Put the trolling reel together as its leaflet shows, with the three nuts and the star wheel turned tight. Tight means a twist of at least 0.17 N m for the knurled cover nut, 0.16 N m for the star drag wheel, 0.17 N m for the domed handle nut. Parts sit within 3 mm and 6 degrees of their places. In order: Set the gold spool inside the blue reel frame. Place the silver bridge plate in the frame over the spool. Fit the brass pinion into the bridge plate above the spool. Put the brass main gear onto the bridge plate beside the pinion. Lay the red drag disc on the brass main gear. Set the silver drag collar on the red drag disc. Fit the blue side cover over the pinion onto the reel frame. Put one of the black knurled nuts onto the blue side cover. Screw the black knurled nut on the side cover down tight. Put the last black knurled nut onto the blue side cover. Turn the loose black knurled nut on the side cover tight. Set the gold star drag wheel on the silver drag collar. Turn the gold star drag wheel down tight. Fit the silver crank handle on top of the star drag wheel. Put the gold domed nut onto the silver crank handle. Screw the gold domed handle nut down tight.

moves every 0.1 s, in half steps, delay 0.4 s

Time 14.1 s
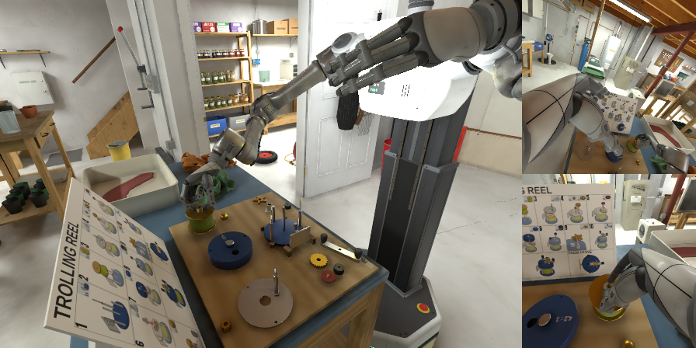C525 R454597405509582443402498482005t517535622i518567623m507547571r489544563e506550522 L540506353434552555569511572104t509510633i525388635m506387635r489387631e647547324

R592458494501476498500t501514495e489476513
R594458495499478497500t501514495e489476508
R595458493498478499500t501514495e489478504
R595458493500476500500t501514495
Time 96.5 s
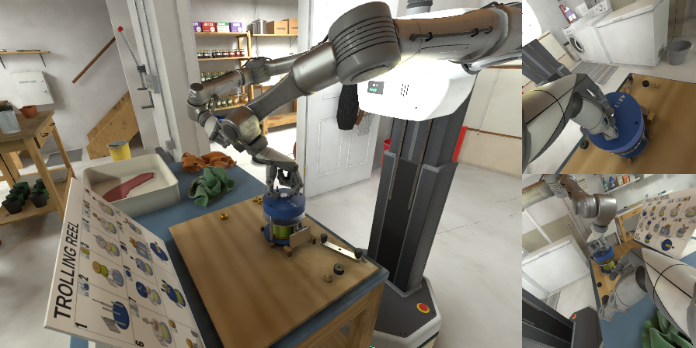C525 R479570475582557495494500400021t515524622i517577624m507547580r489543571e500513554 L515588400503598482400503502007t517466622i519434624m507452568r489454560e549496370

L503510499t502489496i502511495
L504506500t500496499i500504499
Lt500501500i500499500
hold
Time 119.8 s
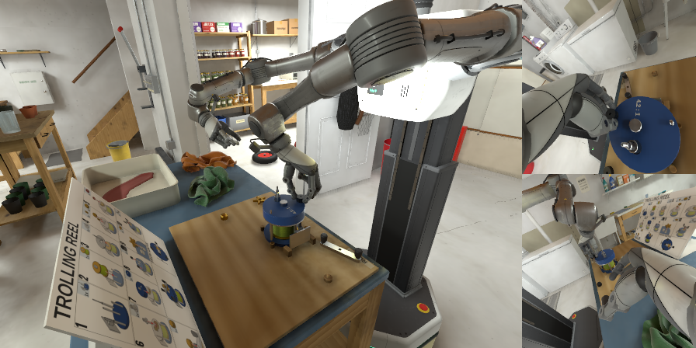C525 R479570475582557495494500400021t515524622i517577624m507547580r489543571e501514555 L528590404500600500411500546017t516467634i526433635m507433635r489454560e553497361

L503498499500478500500i500499500
L503500499500442500500t500500499i500499500m500499500e500512500
L503500499500414500500t500503500i500497500m500497500
L503500499502404501500t499503500i500497500m500497500
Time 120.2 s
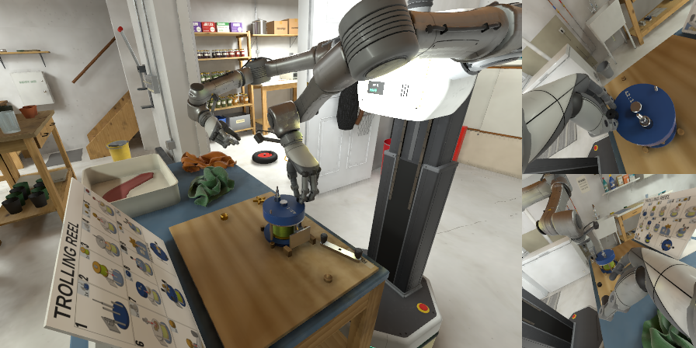C525 R479570475582557495494500400021t515524622i517577624m507547580r489543571e501513554 L528590404500600500451500587019t516467634i526432636m507432635r489453560e552494364

L504498497502402501500e516516472
L504498497500402500500i500497500m500498500r500502505
L503498499500402500500r501503507e527510458
L503498499502402501500r501503507
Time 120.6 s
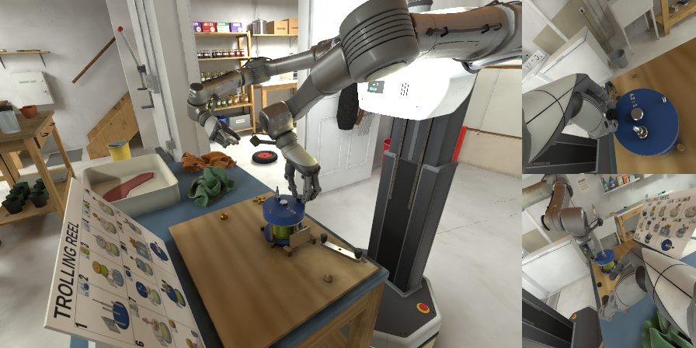C525 R479570475582557495494500400021t515524622i517577624m507547580r489543571e501513554 L527590404500600500422500563022t515469634i526431636m507430635r489453560e552496363

L504498497502402501500r500501506e540504446
L504498497503402499500r500500504
L504498497502400501500e555496438
L505498498502402501500e555486442
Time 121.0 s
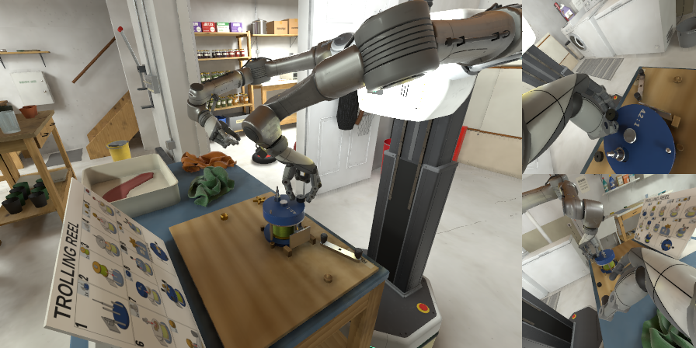C525 R479570475582557495494500400021t515524622i517577624m507547580r489543571e501513555 L527590404500600499400500494028t515471634i526427636m507427635r489455565e557498355

L505498498502404501500t500499500i499503499m500501500r500500501
L504500500502408501500t501496500i499506499m500504500e551474456
L503496499501420503500i500506500
L504496500503452504500m500504500
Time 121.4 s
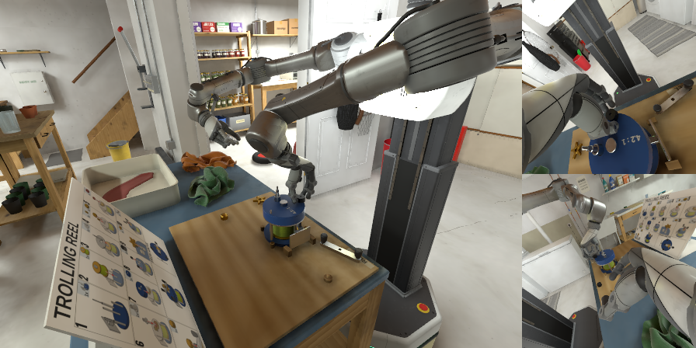C525 R479570475582557495494500400021t515524622i517577624m507547580r489543571e501513554 L527590404500600499431499428028t515471634i526426636m507427635r489456571e567497342

L504498500504484502500t500497500i500498500m500505500
Lt500501500i500501500m499500500
Lt500496499i499503499m500501499r500500499
L504498500499506502500t500492498i499506499m500503498r500500497
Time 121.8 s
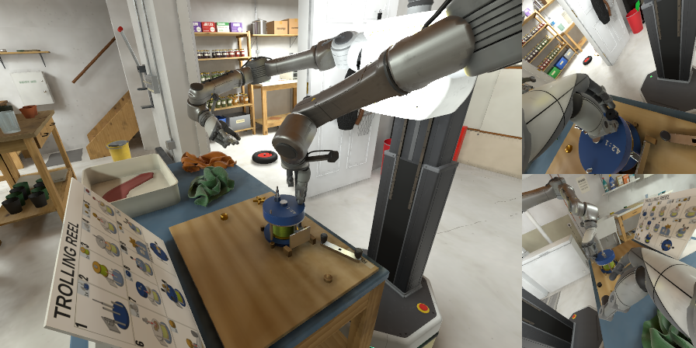C525 R479570475582557495494500400021t515524622i517577624m507547580r489543571e501513554 L528590403501600499492499400022t515469634i526431635m507430635r489456571e577490333

L504498500499532502500t500492498e483522512
L503500499500562500500t500495499r500500497
L502498501500582500500t500495499r500500497e456542534
L502498501500592500500t500493498i500505498r500500497
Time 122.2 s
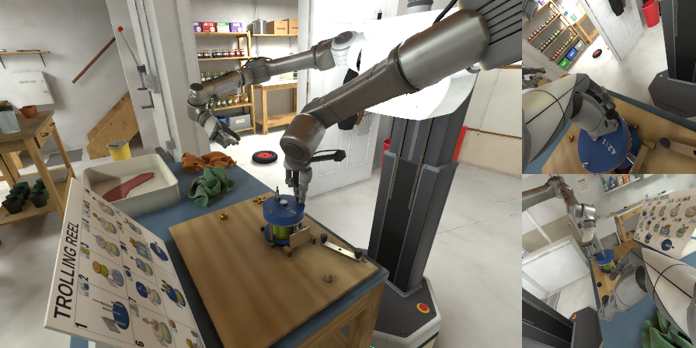C525 R479570475582557495494500400021t515524622i517577624m507547580r489543571e501513554 L528590403501600500499500400020t516468634i526432635m506431635r489456571e579489332

L502500501498594499500t500492498i499506499m500504499r500500497e440526560
L503500499498596499500t500491498r500499497
L503498499498596499500t500491498i499506499r500499497e442510568
L502498501498596499500t500490497m500504498r500499497
